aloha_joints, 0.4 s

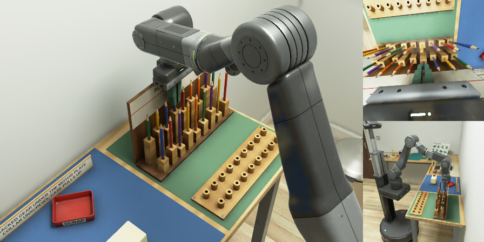R joints -2 42 63 0 75 -12, 650 -45 160, 0 0 -100, -23 97 0, 6. Torso joints 456. Base. Camera -34 456 890, 57 -44 -69, -61 -79 -1
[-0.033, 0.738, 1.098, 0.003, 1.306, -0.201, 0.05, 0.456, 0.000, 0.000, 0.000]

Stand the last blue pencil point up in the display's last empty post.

[-0.032, 0.743, 1.106, 0.003, 1.293, -0.203, 0.00, 0.456, 0.000, 0.000, 0.000]
